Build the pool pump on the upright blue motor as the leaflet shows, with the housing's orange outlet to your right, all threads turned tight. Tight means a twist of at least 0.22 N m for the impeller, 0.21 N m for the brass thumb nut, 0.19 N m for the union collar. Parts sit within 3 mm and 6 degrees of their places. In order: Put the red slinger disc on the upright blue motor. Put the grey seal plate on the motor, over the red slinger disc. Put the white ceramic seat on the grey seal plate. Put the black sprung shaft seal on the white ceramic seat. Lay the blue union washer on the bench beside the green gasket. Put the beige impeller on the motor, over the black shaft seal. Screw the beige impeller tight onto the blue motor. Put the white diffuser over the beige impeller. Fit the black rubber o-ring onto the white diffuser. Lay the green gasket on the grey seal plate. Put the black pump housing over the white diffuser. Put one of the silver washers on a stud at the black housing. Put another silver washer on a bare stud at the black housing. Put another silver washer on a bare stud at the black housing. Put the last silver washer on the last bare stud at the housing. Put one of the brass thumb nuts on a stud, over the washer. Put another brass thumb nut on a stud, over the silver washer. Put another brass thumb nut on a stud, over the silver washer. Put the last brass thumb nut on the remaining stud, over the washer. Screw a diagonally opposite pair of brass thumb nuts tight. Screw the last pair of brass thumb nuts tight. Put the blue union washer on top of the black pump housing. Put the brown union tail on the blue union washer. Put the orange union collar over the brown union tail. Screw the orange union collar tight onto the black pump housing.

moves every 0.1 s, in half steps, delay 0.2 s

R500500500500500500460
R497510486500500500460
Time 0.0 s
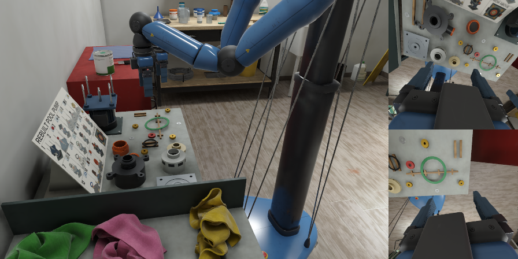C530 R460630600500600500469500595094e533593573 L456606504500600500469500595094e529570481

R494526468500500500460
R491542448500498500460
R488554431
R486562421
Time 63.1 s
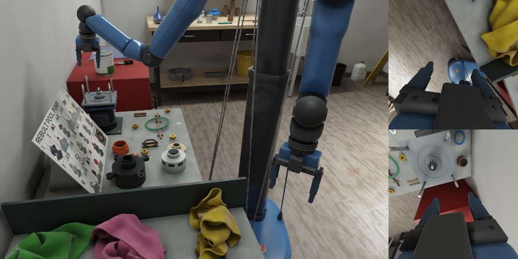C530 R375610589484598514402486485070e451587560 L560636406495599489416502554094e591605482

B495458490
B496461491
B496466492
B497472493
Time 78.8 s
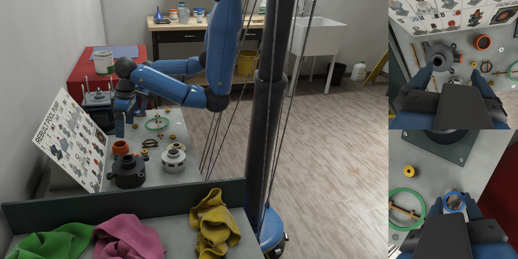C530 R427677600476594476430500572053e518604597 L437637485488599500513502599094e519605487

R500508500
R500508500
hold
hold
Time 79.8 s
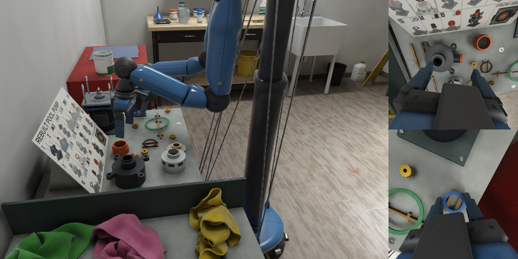C530 R427679600475594476430500572061e518604597 L437637485488599500513502599092e519605487

hold
hold
hold
hold
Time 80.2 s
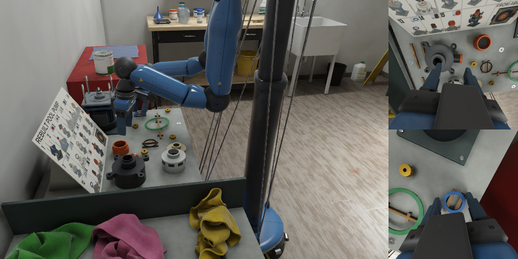C530 R427679600475594476430500572063e517604597 L437637485488599500513502599056e519605487

R500486500502500498500 L513506509
R502462500504500496500 L533518524500498498500
R504438500508502494500 L556532541500496496500
R506420498512502491500 L575544556502494494500
R508406494515500489500 L585550564502494494500
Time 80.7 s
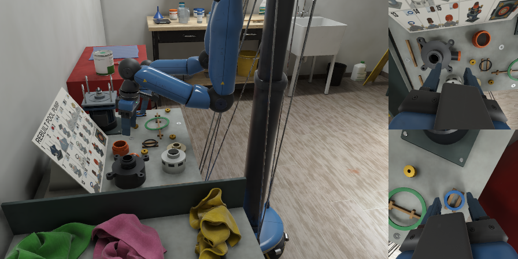C530 R428672600478595479431500572063e518604597 L443641490490599499511502599056e526605486

R510400491517500487500 L590552565502494494500
R509402489517500487500 L590554567502492494500
R507410490515500487500 L588556568502492494500
R508424492513500489500 L583558564502494492500
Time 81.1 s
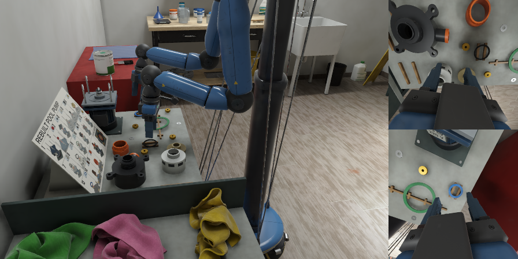C530 R430650598486599492431496572063e517603595 L463652505494600499506501600056e541602480

R506440494510500491500 L577562558502494492500
R504462494506500494500 L561560547502494494500
R502486498 L540556528
R500498500 L519540515502498498500
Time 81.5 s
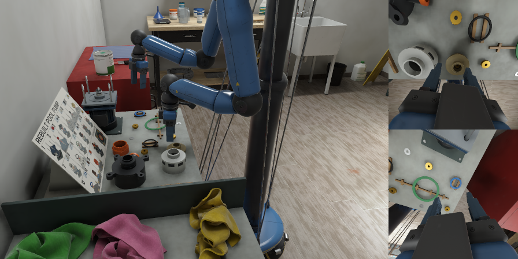C530 R431637597492600499431495572063e512602594 L479665517499600499501501600056e542601469

L506518506
hold
hold
hold
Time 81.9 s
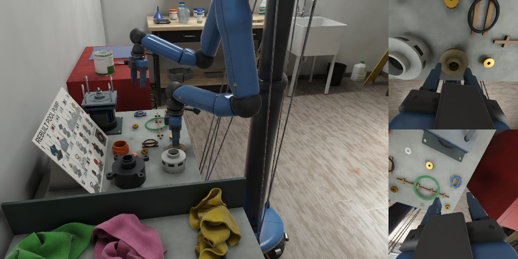C530 R431637597492600499431495572063e512602594 L481671519500600499500501600056e542601468

hold
L498516502
L498530502
L498532502
L500526500
L500514500
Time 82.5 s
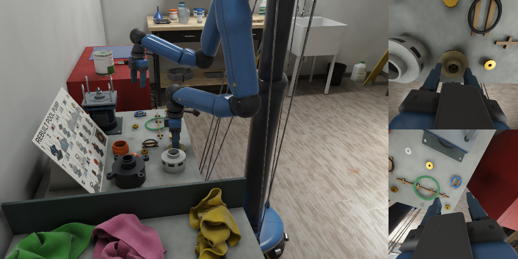C530 R431637597492600499431495572063e512602594 L481675519500600499500501600056e541601469

hold
hold
hold
L502500500500500500477
hold
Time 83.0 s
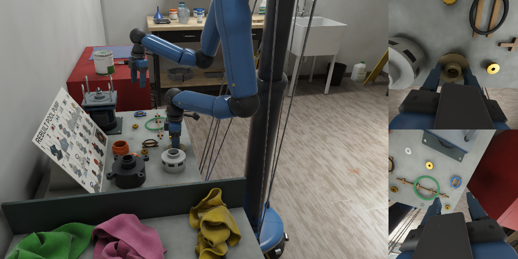C530 R431637597492600499431495572063e512602594 L481678519500600499500501600056e540601470

hold
hold
hold
hold
hold
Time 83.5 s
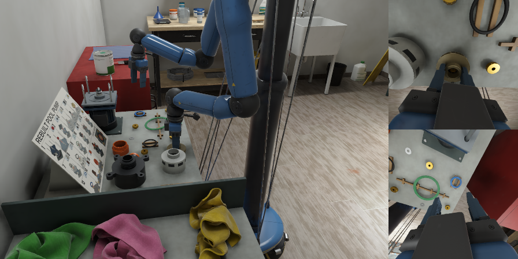C530 R431637597492600499431495572063e512602594 L481678519500600499500501600039e540601469

L500498500502500500492
hold
L500500500500500500500
L500500500
hold
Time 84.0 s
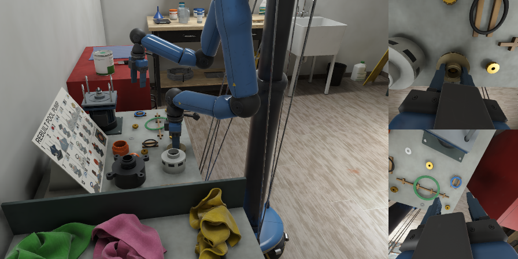C530 R431637597492600499431495572063e512602594 L481678519500600500500500600039e541601469

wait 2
L498468500500490500500
L496434502500476500500
L492408504500462500500
L484394509500452500500
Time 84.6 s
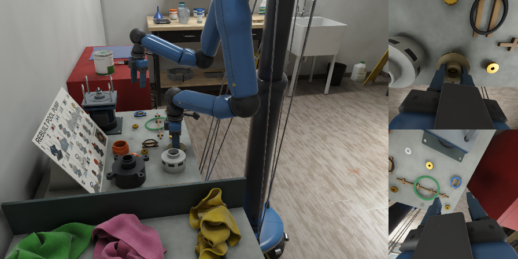C530 R431637597492600499431495572063e512602594 L481673519500600500495500600038e541601469

L469388518500446500500
L455390526500444500500
L438400535506444506500
L422412544515446513500
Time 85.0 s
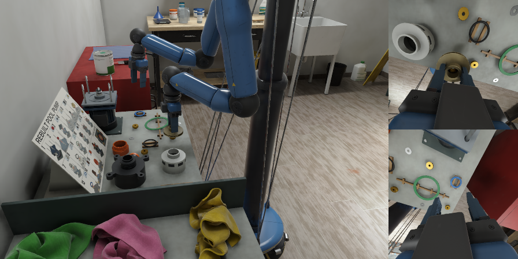C530 R431637597492600499431495572063e512602594 L476650522499600501459499591038e536603474

L411428551517446515500
R500498500 L405442555515446511500
L399452557514446507500
L397456557514446505500
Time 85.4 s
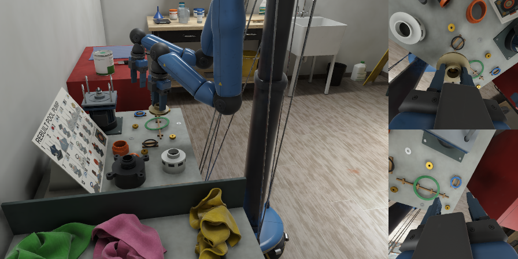C530 R431637597492600499431495572063e512602594 L458632532489599508426487566038e521605486

L397458557514446503500
L397458557514444501500
L399458557514446499500
L399458557512446495500
